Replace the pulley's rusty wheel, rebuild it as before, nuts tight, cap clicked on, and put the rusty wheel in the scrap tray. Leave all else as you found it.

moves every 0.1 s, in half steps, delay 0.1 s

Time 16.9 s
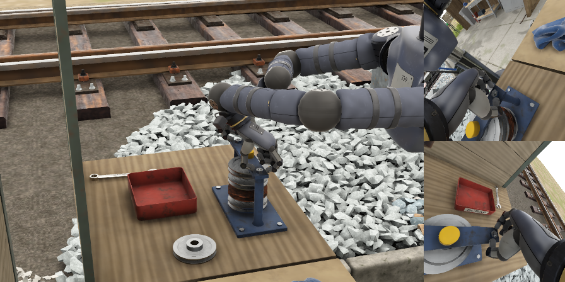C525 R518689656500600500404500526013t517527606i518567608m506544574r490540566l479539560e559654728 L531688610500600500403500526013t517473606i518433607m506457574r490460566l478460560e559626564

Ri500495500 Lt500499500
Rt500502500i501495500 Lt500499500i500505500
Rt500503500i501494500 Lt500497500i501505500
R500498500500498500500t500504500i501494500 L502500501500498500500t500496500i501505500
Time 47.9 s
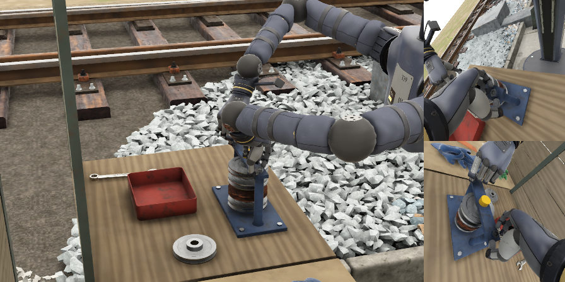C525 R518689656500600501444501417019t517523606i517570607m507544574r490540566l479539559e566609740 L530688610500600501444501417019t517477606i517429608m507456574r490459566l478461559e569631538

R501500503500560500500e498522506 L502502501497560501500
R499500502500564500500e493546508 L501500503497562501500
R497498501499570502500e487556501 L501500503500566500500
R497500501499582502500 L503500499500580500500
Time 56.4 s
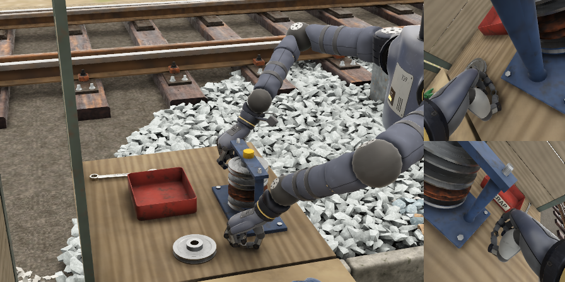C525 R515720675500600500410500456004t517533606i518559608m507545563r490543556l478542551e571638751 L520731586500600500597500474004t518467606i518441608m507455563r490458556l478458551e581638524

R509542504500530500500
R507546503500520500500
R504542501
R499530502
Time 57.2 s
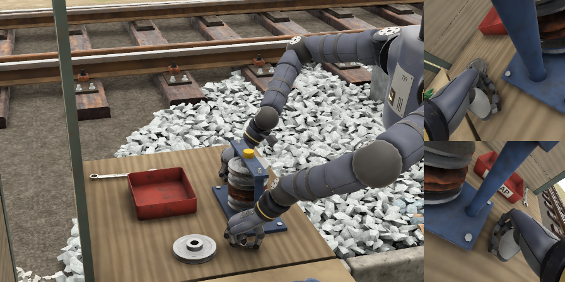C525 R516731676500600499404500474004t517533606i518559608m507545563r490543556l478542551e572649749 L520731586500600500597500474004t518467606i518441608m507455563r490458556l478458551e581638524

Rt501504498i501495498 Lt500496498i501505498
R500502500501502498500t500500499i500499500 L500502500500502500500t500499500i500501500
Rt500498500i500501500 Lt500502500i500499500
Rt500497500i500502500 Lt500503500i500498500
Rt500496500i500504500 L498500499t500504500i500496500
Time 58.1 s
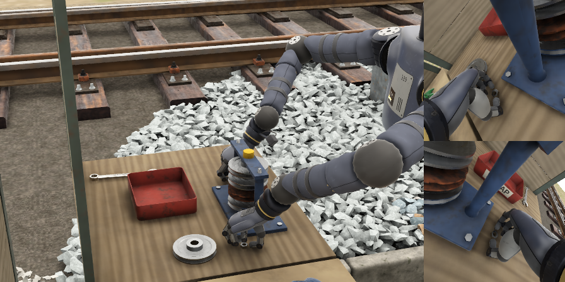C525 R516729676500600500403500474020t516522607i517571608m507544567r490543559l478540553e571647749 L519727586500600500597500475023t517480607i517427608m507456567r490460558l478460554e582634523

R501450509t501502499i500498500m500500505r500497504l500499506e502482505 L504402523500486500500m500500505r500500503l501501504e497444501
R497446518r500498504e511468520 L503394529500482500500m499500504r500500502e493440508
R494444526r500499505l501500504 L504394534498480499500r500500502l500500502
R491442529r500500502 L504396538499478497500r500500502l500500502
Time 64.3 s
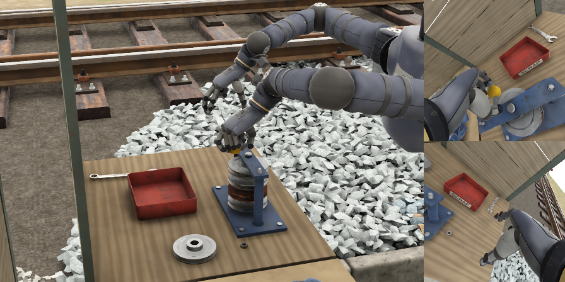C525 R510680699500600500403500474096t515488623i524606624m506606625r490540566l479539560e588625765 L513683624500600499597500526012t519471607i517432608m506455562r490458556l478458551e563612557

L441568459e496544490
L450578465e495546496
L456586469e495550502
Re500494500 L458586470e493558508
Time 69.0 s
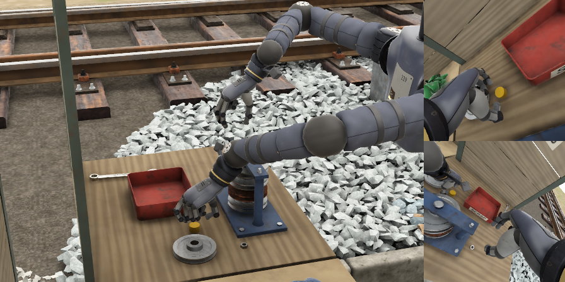C525 R517678668500600500403500474049t515515624i523579625m506579625r490540566l479539560e570621749 L491721604498600502595501530029t515484607i516422608m506457570r490459561l479461555e562636555

R515494426t501512499i500494500m500492499r500501498l500500498 L566434449514472508500i500501500r500500502
R514496428t500495501i500503501m500501501r500500501l500500501 L567434447514472508500m500500501r500500502l500500502
R515498431 L568434448514470508500
R515496431 L568434450513470510500l500500502
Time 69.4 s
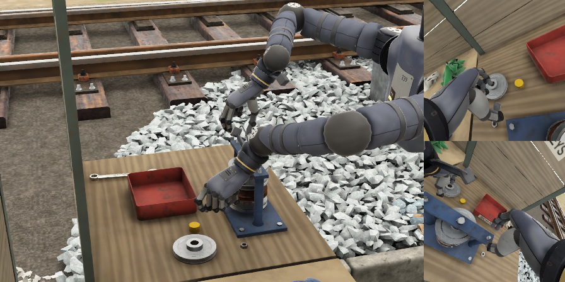C525 R520677652500600500403500474036t516523624i523574625m506574625r490540565l479539558e561619737 L505706594490599511587503549029t516484607i516423608m506456574r490460565l478461557e570628537

R515496431m500501500e469490438 L568436450513470510500e556472436
R513506434e474494440 L570436450516470509500e556474441
R511520446e477508450 L571438453514470508500l501500501e562480443
R508536469e487518469 L572444464513470510500e554488453
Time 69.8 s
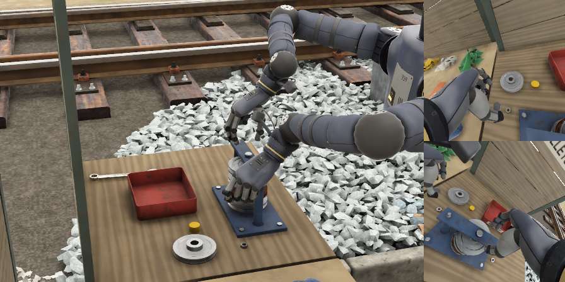C525 R523677637500600500403500474047t515516625i523577626m506578625r490540566l478539560e555618724 L519691583479596519573503568029t516484607i516423608m506457574r490460566l478461559e583622522

R504544491 L575452480513470510500e541490469
R499538502 L576466505511472509500e515494489
R499528502 L571480522509474510500e488500508
R499516502 L545492522506482507500e479502515
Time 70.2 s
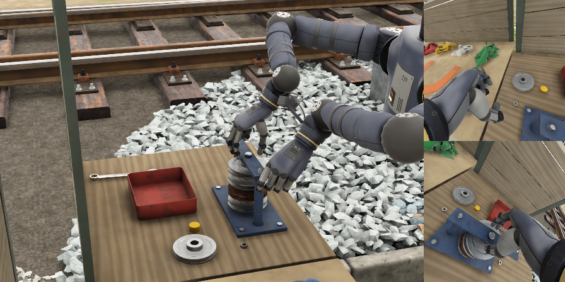C525 R524685633500600501403500474047t515516625i523577626m506578625r490540566l478539560e553622719 L535681579467592522557501582029t516484607i516423608m506457574r490460566l479461559e591620515

R500506500 L519498512
hold
L502502501
R500500500 L500502500500500500500
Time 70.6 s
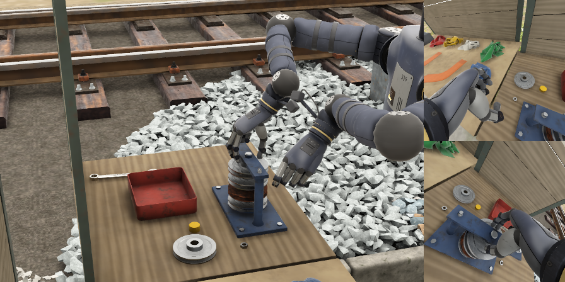C525 R524688633500600500403500474047t515516625i523577626m506578625r490540566l478539560e552624719 L541679582462590522550500587029t516484607i516423608m506457574r490460566l479461559e589620518

hold
Rt500505500i500495500m500496500
Rt500506500i500494500m500495500
Rt500506500i500494500m500495500
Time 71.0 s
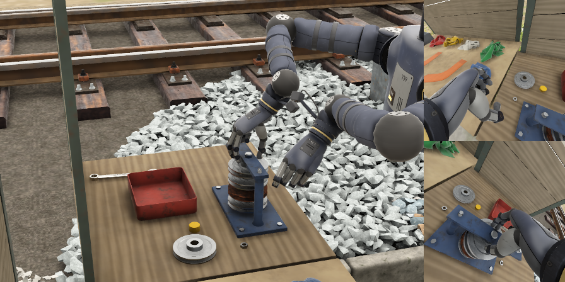C525 R524688633500600500403500474040t515519625i523573626m506575625r490540566l478539560e552624719 L541680582462590522550500587029t516484607i516423608m506457574r490460566l479461559e589620518

Rt500506500i500494500m500495500
Rt500502500i500498500m500495500
Rt500502499i500497499m500499499
Rt501513497i499493498m500495498r500500499l501500499
Rt502524494i499488497m500491497r500500497l501500497
Rt502531490i498485496m500487495
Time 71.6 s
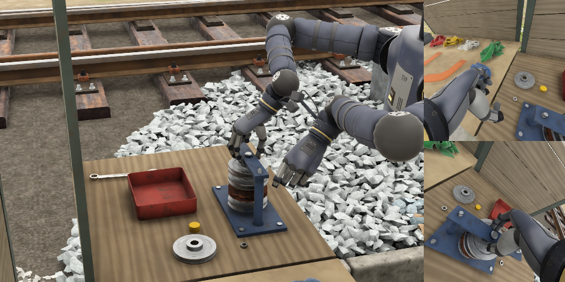C525 R524688633500600500403500474034t515521625i524571626m506571625r490540566l479539559e552624719 L541680582462590522550500587029t516484607i516423608m506457574r490460566l479461559e588620518

Rt502529491r500500497l501500497
R500498500t502529491i498484496m499487496r500500497l501500497
R500496500r500500497
R500492500r500500497l500500498
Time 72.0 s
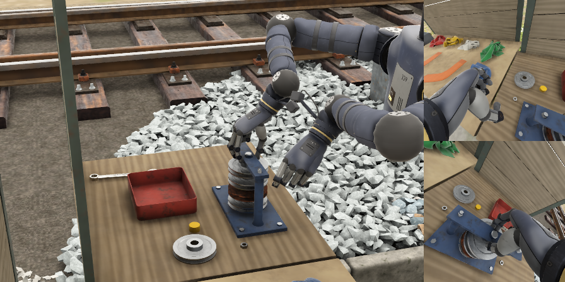C525 R524688633500600500403500474032t515523624i523570625m507571625r490540562l479539556e552624719 L541680582462590522550500587029t516484607i516423608m506457574r490460566l479461559e588620518

R500484500t503529490r500500497l500500498
R500478500 L502498501
R502472501
R502466501r499501498l500501499
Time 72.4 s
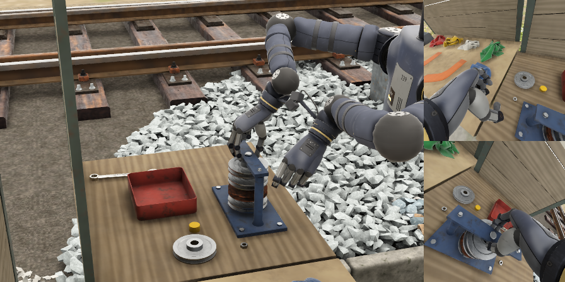C525 R524686633500600500403500474032t515523624i523570626m506571625r491540559l479539553e553623719 L541680582462590522550500587029t516484607i516423608m506457574r490460566l479461559e589620518

R500462500
R500466500
R500476500m500486495r500502499l500501499
R502486501
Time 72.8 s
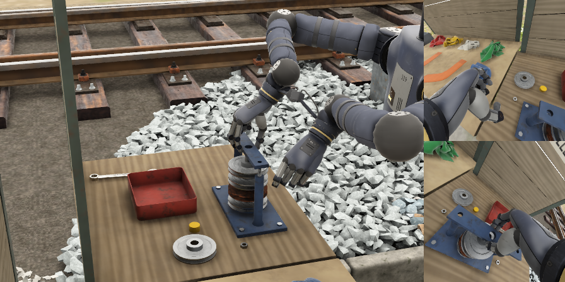C525 R524679633500600500404500474032t515524624i523571626m506571625r490540557l479540552e553619720 L541679582462590522550500587029t516484607i516423608m506457574r490460566l479461559e589620518

hold
hold
Rr500501499l500501500
hold
R500496504
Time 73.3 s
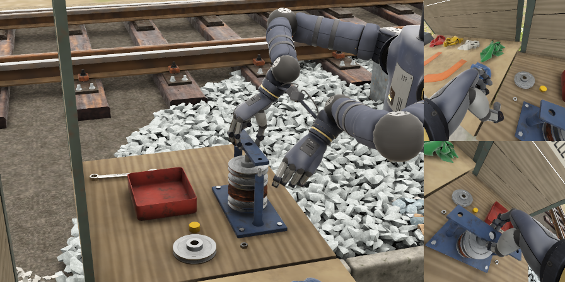C525 R524678633500600500403500474032t515523624i523571626m507571625r490542556l478542551e553619720 L541679582462590522550500587029t516484607i516423608m506457574r490460566l479461559e589620518

R503496536
R503496572e530498570
R505496599e545498591
R505496610e557502600
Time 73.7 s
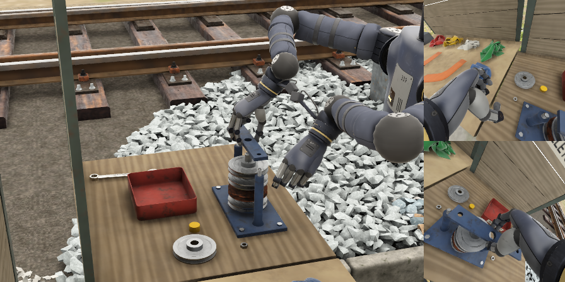C525 R524678643500600500403500474032t516524624i523571626m507571625r490543556l478542551e556619728 L541680582462590522550500587029t516484607i516423608m506457574r490460566l479461559e589621517

R505502612e566510600
R504514607e571514591
R505532601e573520581
R503548594e569530569
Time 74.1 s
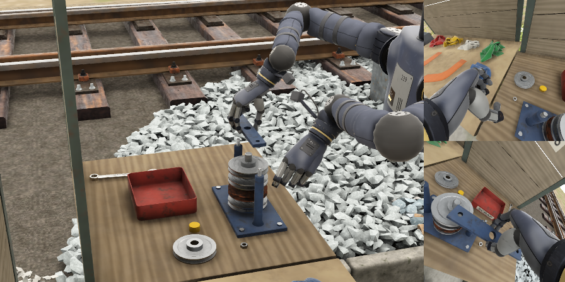C525 R525681668500600500403500474032t516524624i523571626m507571625r490543556l478542551e570621749 L541680582462590522550500587029t516484607i516423608m506457574r490460566l479461559e589621518

R505564584e562536555
R504576577501500498500e554534543
R504582571e544528531
R503582568
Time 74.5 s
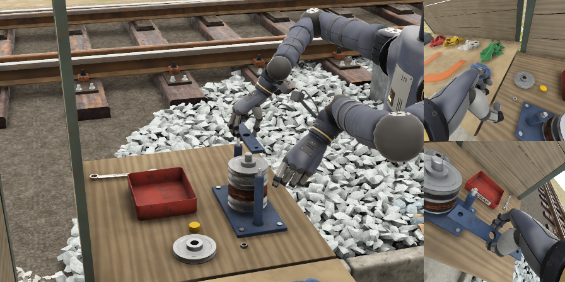C525 R525697686501600500404501474032t515524624i523571626m507571625r490543556l478542551e584629762 L541679582462590522550500587029t516484607i516423608m506457574r490460566l479461559e589621517

R504582564
R503580562
R503572546
R503564529
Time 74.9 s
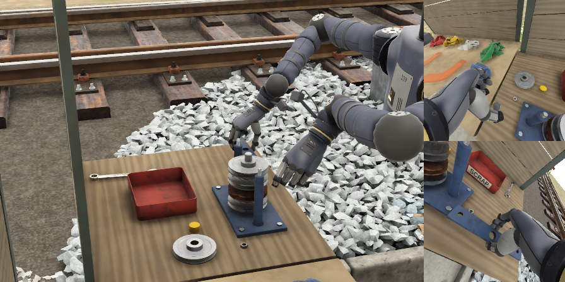C525 R526716700501600500404501474032t515523624i523571626m507571625r490543556l478542551e592635767 L541679582462590522550500587029t516484607i516423608m506457574r490460566l479461559e589621517

R502548512
R500534500
R499516497
hold
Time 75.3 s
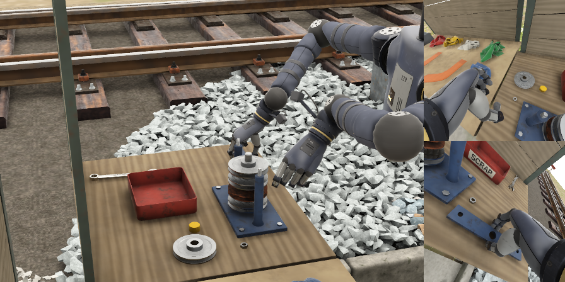C525 R526726702501600500404501474032t515523624i523570626m507570625r490543556l478542551e592639766 L541679582462590522550500587029t516484607i516423608m506457574r490460566l479461559e589621518

R502500501
hold
hold
R502504501t501515497i500492499m499493498
Rt500499500i500499500m500499500
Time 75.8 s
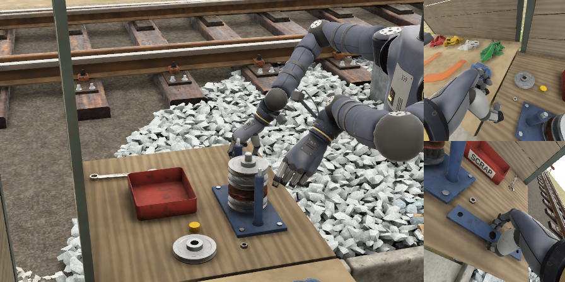C525 R526726702500600500404500474032t515523624i523570626m507570625r490543556l478542551e591640766 L541679582462590522550500587029t516484607i516423608m506457574r490460566l479461559e589621518

Rt500499500i500502500m500502500
Rt500498500i500503500m500503500
R503502499t500498500i500505500m500504500
R501496498t500493500i500508500m500508500r500499502l500499501
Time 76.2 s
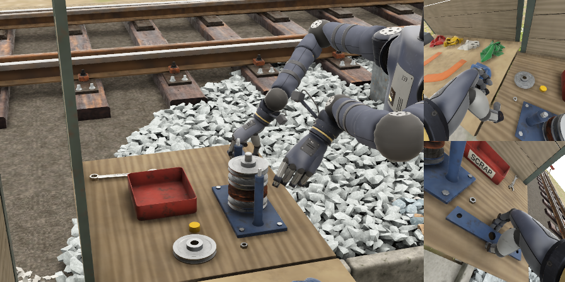C525 R526726702500600500404500474037t515520625i524572626m506572625r490543556l478542551e592640766 L541679582462590522550500587029t516484607i516423608m506457574r490460566l479461559e589621518

R499472497500502500500i500508500m500508500r500497503l501498505e503486503
R495444496496506500500t500497500i500504500m500503500r500498506l500499503e509478506
R492432488488518502500i500500499r500499504l501499505e509478506
R486432481484528502500i500498500m500498500l501499504
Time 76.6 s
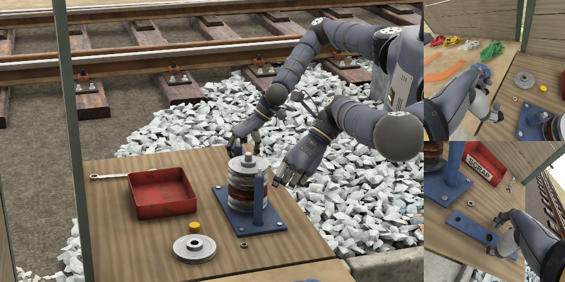C525 R525718702500600498403499478050t515515625i524579626m506579626r490540560l478540555e593636767 L541679582462590522550500587029t516484607i516423608m506457574r490460566l479461559e589621518

R483436478482532501500t500501500i500499500r500500502
R481442477481532503500r500500502l500499502
R482444475481532503500r500500502
R484442476480532503500r500500502l500500501
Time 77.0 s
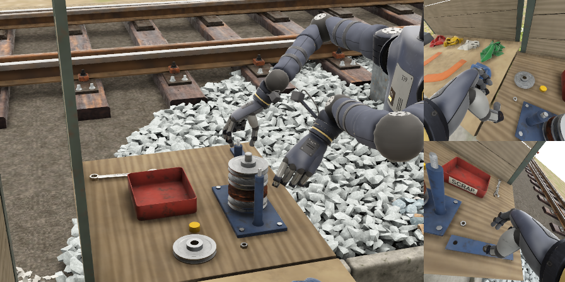C525 R522706697496599486400496499048t515515625i524578625m506578626r490540563l479539558e593635767 L541679582462590522550500587029t516484607i516423608m506457574r490460566l479461559e589621518

R484442476480532503500r500500502
R484444476481532503500r500500502
R482444475481532503500
R482444475480532503500e476486486
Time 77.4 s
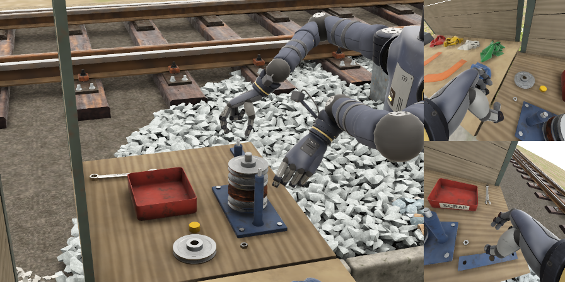C525 R518693691489596473403496524047t515516625i524578625m506578626r490540565l479539559e590634766 L541679582462590522550500587029t516484607i516423608m506457574r490460566l479461559e589621518

R484446476482532501500e474486485
R487450478484528502500e473488482
R491468485488518502500
R496486494496508500500
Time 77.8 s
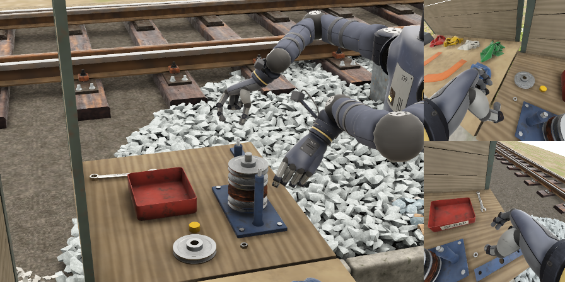C525 R514680685479590463412500548047t515516625i524578625m506578626r490540566l479539559e584631762 L541679582462590522550500587029t516484607i516423608m506457574r490460566l479461559e589621518

R498496499
hold
hold
hold
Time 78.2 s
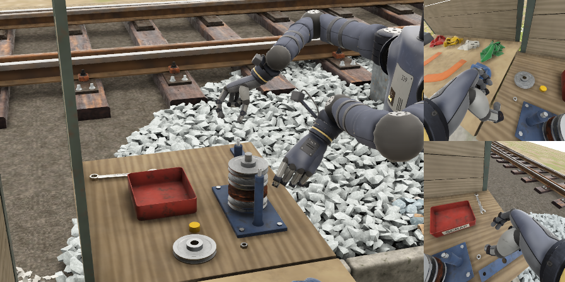C525 R513680685479590462413500550047t515516625i524578625m506578625r490540566l479539559e583630762 L541679582462590522550500587029t516484607i516423608m506457574r490460566l479461559e589621518

Rt500499500i500501500m500499499
Rt500494501i499508502m499489495
Rt500484501i496518501m499474480
Rt500477499i494523499m499469461
Rt500479497i493518496m500480461
Ri498510497m501492475
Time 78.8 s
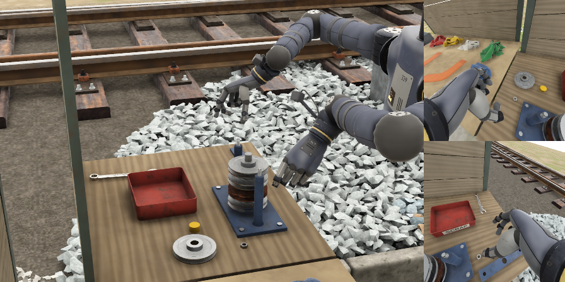C525 R513680685479590462413500549061t515497625i519599626m505547595r490540566l479539559e583630762 L541679582462590522550500587029t516484607i516423608m506457574r490460566l479461559e589621518

Ri497504499m501499488
Rm501499494
Rm500499496
R502498494t500510502i500490502
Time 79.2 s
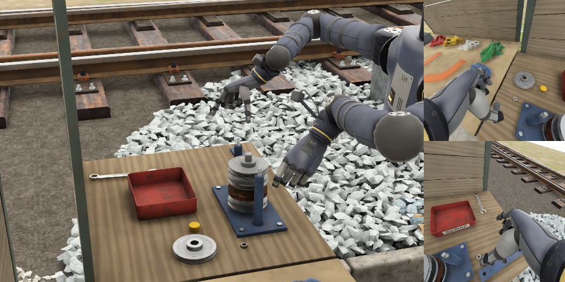C525 R513680685479590462413500549072t515488623i515606624m506544576r490540566l479539559e583630762 L541679582462590522550500587029t516484607i516423608m506457574r490460566l479461559e589621518

R506500468t500516501i500483499m500500499
R512500438t500516497i500484497
R516502418t500512493i500487489
R517502405t501512485i501489484e429498435
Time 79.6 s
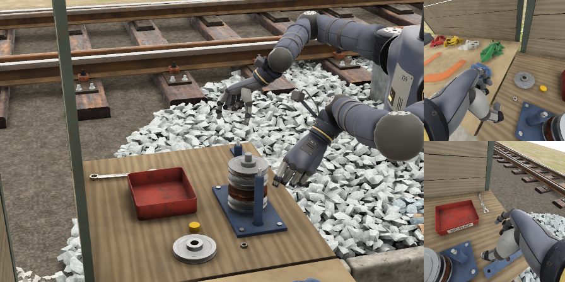C525 R515680678479590462413500549049t515503624i515589623m506543575r490540566l479539559e578631758 L541679582462590522550500587029t516484607i516423608m506457574r490460566l479461559e589621518

R519502400t502513493i501493499m500500499e427494423
R521500401t501521495i502483495m500500497r500500498l500500498
R521500401t500501494i500500495m499500500r499500500l501500500
R520502402t500506496i501492495m500500499r500500499l500500499e444504409
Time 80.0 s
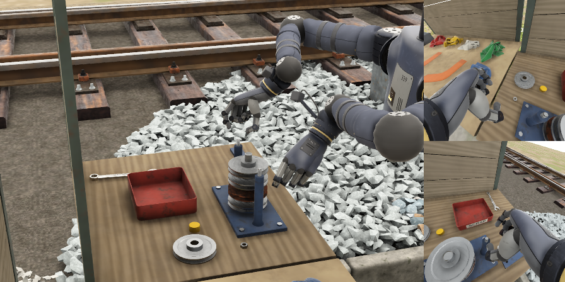C525 R519680657479590463413500549025t516520613i516575615m506544573r490540565l479539559e563631742 L541679582462590522550500587029t516484607i516423608m506457574r490460566l479461559e589621518

R519506404497500501500t500493496i499507497m500500502r500500501l500500501e453504408
R518514412t499494498i499505498r500500501
R513538441500500500500i499507498m500500501
R507560473
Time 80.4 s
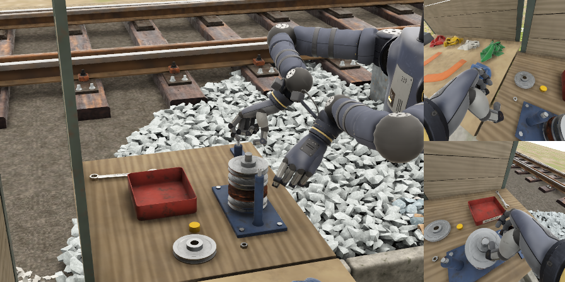C525 R523682636478590462413500550025t516519608i516575608m506544574r490540565l478539559e553633722 L541680582462590522550500587029t516484607i516423608m506457574r490460566l479461559e589621518

R502562494t500499500e499530487
R499546502
R499526502
R503512499
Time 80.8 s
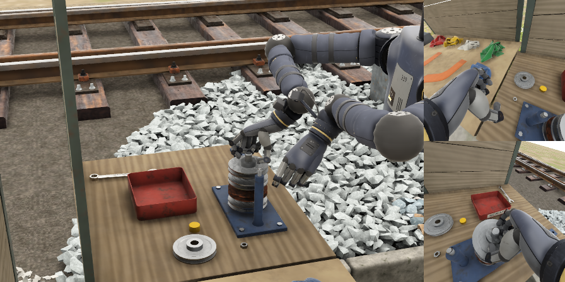C525 R524693632478590462413500550031t516515607i516579608m506544574r490540566l478539559e552639717 L541679582462590522550500587029t516484607i516423608m506457574r490460566l479461559e589620518

hold
R500504500
hold
Rm500500501
Rt500503499i500496500
Rt501504499i501495500
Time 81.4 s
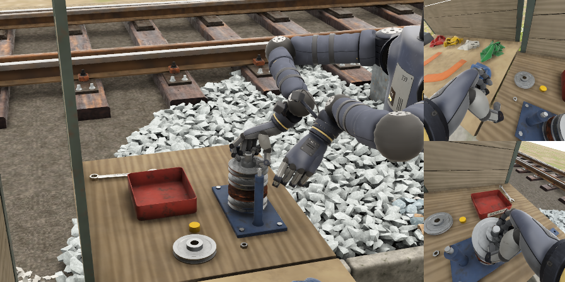C525 R524695632478590462413500550030t516516607i516579608m506544574r490540566l478539559e552640717 L541679582462590522550500587029t516484607i516423608m506457574r490460566l479461559e589621518

Rt501505499i501495500
Rt501505500i501495500
Ri500495500m500500501
Rt500504499i501494498
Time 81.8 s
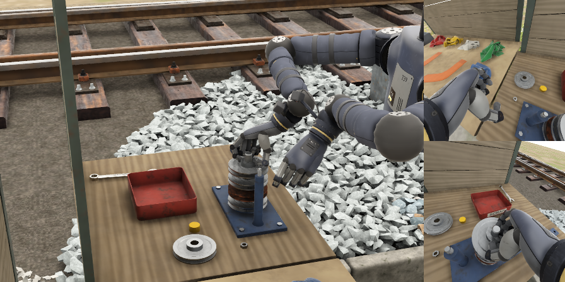C525 R524695632478590462413500550022t517521606i517572608m506543573r490540566l478539559e552640717 L541679582462590522550500587029t516484607i516423608m506457574r490460566l479461559e589621518

Rt501517495i503482492m500500498r500501498l501500498
Rt503529488i506473484m500500497r500500497
Rt504533485i507471481m500500497l501500497
Rt504534484i507469480m500500497r500500497
Rt504534483i507468480m500500497r500500497l501500498
R500500500m500500497r500500497l500500498
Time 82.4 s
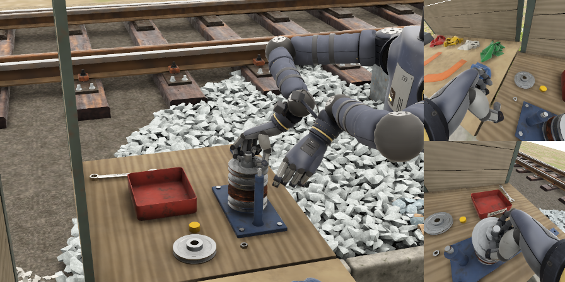C525 R524695632478590462413500549021t517522607i517573607m506544570r490540563l479539556e552640717 L541679582462590522550500587029t516484607i516423608m506457574r490460566l479461559e589621518

R497496501m500500497r500500497l500500498
R497488501
R498480499t502529485i506469482m500500497r500501497l500501498
R500470500t502527486i506471484m500500497l500501498
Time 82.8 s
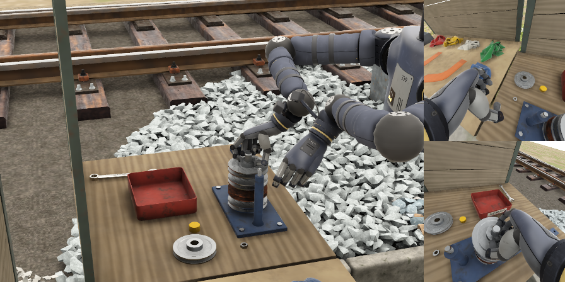C525 R524694632479590462413501549020t517523607i517573608m506544566r490540559l479539554e552640717 L541679582462590522550500587029t516484607i516423608m506457574r490460566l479461559e589621518

R500460500t503530484i506469482l500501498
R499454502t505533481i508467478m500501498r500501499
R499448502l500501499
R499450502i508466478r499501499e499470502
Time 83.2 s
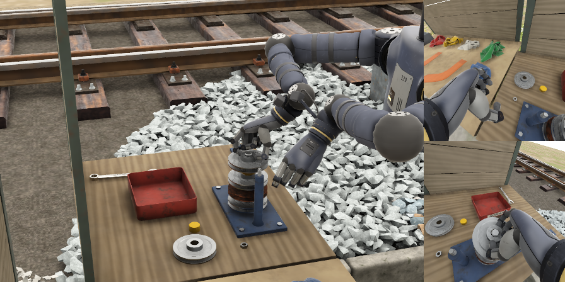C525 R524689632479590462413500549020t516523608i516573608m506544563r490541557l478541552e552638717 L541679582462590522550500587029t516484607i516423608m506457574r490460566l479461559e589621518

R499456502r499501499l500501499e499470502
R501468503
R500480504
hold
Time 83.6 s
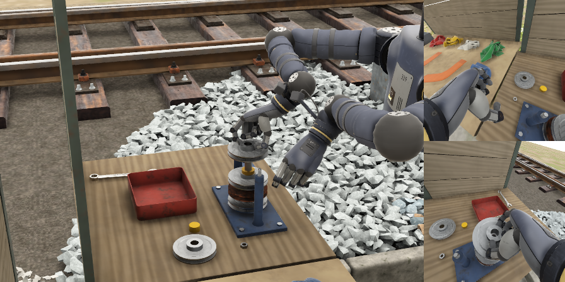C525 R524681632478590462413500550021t517524608i516574608m506545563r490542556l478542551e552633718 L541680582462590522550500587029t516484607i516423608m506457574r490460566l479461559e588620518

hold
hold
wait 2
R504492500
hold
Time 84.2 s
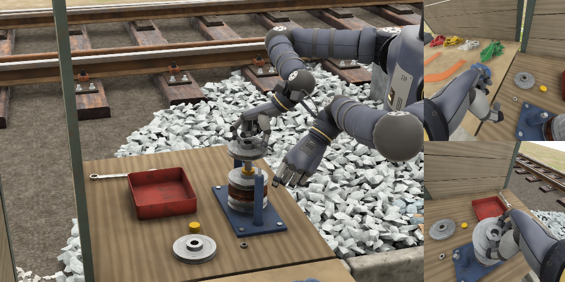C525 R524680632478590462413500550021t517524608i516574608m506545563r490542556l478542551e552633718 L541679582462590522550500587029t516484607i516423608m506457574r490460566l479461559e588620518

hold
hold
R485488531
R467482560 L500500506
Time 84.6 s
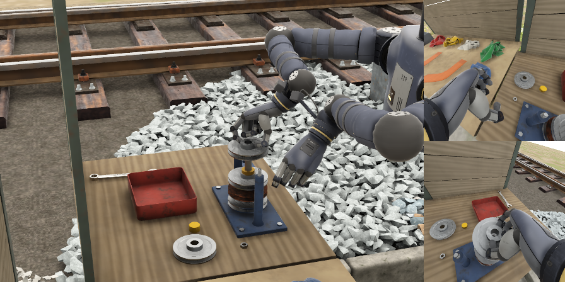C525 R524680633479590462413500549021t517523608i516574608m506545563r490542556l478542551e552632718 L541680582462590522550500587029t516484607i516423608m506457574r490460566l479461559e588620518

R452476582e531484577 L491500537
R448478591e540482578 L481500570
R445480594e543488575 L470500591
R446490591e543498569 L465500602
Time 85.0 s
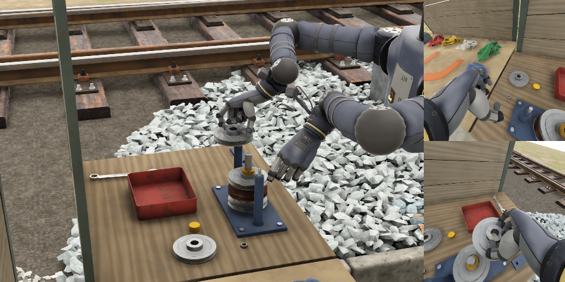C525 R513677650478590462413500550021t517524608i516574608m506545563r490542556l478542551e558630733 L538680592462590522550500587029t516484607i516423608m506457574r490460566l479461559e581620524

R453516580e539508554 L466500605
R463548569e534520544 L469500604
R471574555e525530529 L469500604
R477586542e516536515 L468502601
